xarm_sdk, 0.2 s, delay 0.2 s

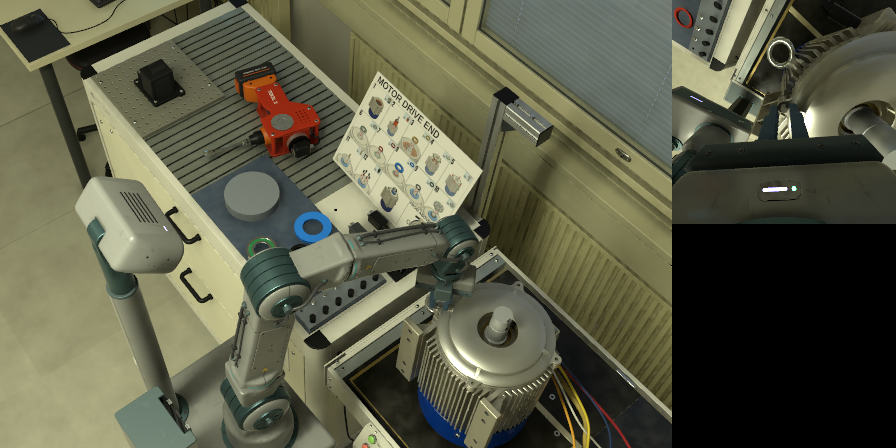R 453 -103 352, 0 -1 -100, 64 -77 0, 16. Base. Camera -273 -620 1798, 38 45 -81, 78 -63 2
arm.set_servo_cartesian([452.6, -102.6, 352.4, 179.8, 0.2, 39.4])
arm.set_gripper_position(120)
base.move(0.0, 0.0, 0.0)

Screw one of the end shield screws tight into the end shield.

arm.set_servo_cartesian([453.5, -102.5, 351.4, 180.1, 0.4, 92.7])
arm.set_gripper_position(121)
